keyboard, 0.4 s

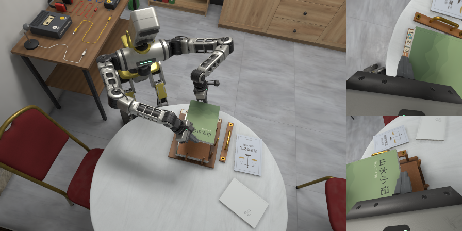R 164 1122 525, 68 71 -17, -27 2 -96, 0. L 232 1126 775, 32 94 -10, -24 -2 -97, 0. Base. Camera 1269, 3 86 51, 100 -4 0

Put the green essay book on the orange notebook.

R> a2 f50 s2 l1 L> a2 f48 s1 l2
